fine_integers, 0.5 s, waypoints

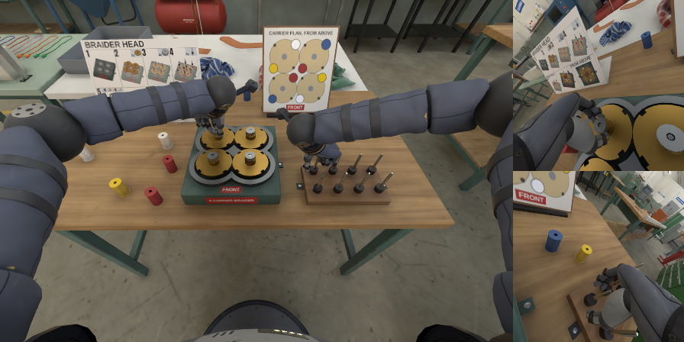R 547 -181 71, 0 0 -100, 53 -85 0, 44, tips 15 17 124, 24 76 126, 7 77 125, -10 41 66, -22 40 59. L 653 132 111, 0 0 -100, -81 -59 0, 22, tips 16 -28 124, 23 -65 126, 5 -64 125, -10 -42 59, -22 -40 53. Base. Head 0 52. Camera 125 1 571, 62 0 -78, 0 -100 0
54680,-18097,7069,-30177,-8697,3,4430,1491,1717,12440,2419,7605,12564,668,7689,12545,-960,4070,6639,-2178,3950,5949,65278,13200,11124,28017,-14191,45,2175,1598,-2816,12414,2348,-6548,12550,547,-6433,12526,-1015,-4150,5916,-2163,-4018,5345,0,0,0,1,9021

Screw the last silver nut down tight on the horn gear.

54735,-18169,6976,-30175,-8692,14,4452,1426,1655,12471,2416,7600,12567,665,7672,12540,-959,4069,6647,-2166,3951,5958,65369,13113,11002,18350,-25525,61,499,1554,-5005,11699,2225,-5192,12138,546,-5431,12133,-1010,-4243,5692,-2163,-4118,5245,4,0,1,7,9023
